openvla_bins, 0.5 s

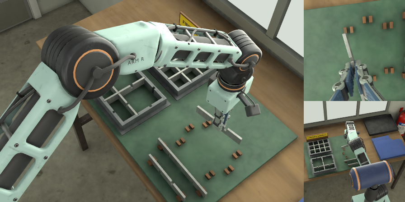R 183 59 950, 2 57 82, -70 59 -40, 5. Base. Camera 905, 0 -57 -82

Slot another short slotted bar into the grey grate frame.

69 90 142 127 86 65 0 128 128 128
